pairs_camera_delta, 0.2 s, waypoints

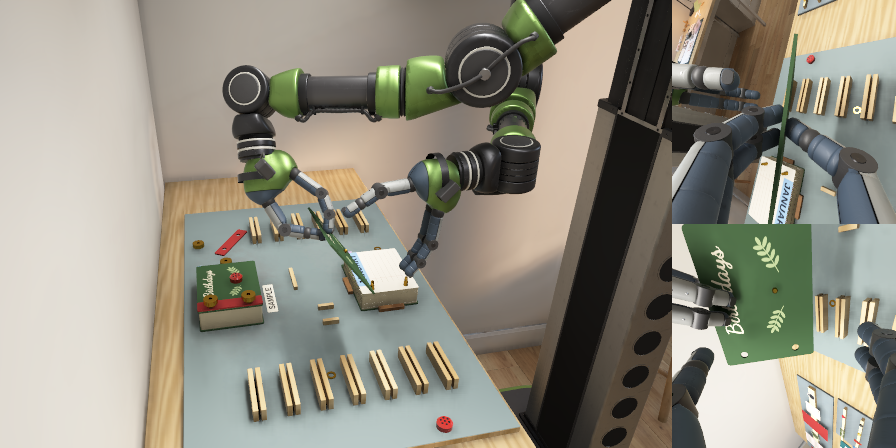R 70 22 865, -70 71 8, 66 61 43, 125, tips 0 -72 145, 12 70 147, -12 70 146. L -22 7 872, 71 71 -3, -71 71 4, 0, tips 0 8 145, 12 -7 146, -12 -7 146. Base. Camera 1484, 1 -88 -48

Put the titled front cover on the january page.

R: position x=-14 y=+2 z=-14 rotation rx=-0.6 ry=-0.4 rz=+0.8 grip=-1 thumb thumb_x=+0 thumb_y=+0 thumb_z=+0 index index_x=+0 index_y=+0 index_z=+0 middle middle_x=+0 middle_y=-1 middle_z=+0 | L: position x=+8 y=-3 z=+9 rotation rx=+0.6 ry=+1.5 rz=-3.8 thumb thumb_x=+0 thumb_y=-13 thumb_z=-6 index index_x=+0 index_y=+12 index_z=-5 middle middle_x=+0 middle_y=+11 middle_z=-5 | base forward=+0 left=+0 turn_left=+0.0
